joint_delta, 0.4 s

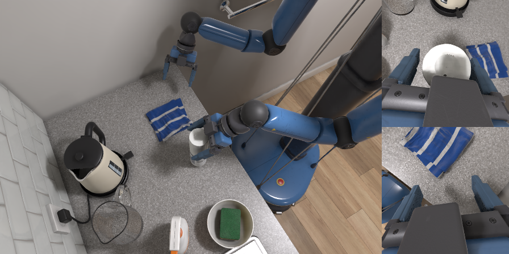R joints 30 3 110 27 -97 -75, 489 -336 106, 43 27 -86, 75 -64 18, 94. L joints -30 9 109 -8 -71 9, 575 -37 182, 69 -26 -67, -35 -94 0, 92. Torso joints 816. Camera 727 248 971, -19 -39 -90, -88 48 -2

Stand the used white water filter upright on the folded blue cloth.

L500500500500500500462
